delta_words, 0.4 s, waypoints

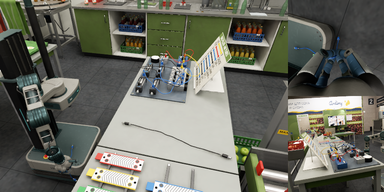R -545 1243 843, -2 97 24, -65 17 -74, 0, tips 0 -9 160, 10 0 160, 0 10 161, -11 0 160. Base. Camera 1584, 0 59 81, 100 1 0

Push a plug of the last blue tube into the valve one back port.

R up 72 tipaway 0t500518489i476500485m500473483r527500484 B500500500
